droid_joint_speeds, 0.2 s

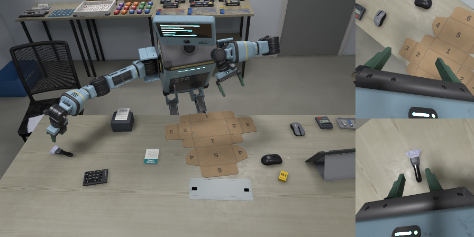R joints 120 70 -71 37 -128 98 -95, 409 -823 152, -23 -34 -91, -84 54 1, 50. L joints 152 34 -90 125 -86 108 -87, 440 167 277, 41 30 -86, 16 -95 -26, 110. Torso joints 316. Base. Camera 1590 -341 1169, -74 12 -66, 21 97 -6

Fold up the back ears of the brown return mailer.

[-0.02, 0.10, 0.01, 0.20, 0.03, 0.06, 0.08, 0.55, 0.01, 0.04, 0.02, 0.05, 0.02, 0.00, 0.02, 0.00, 0.000, -0.031, 0.041, -0.05]
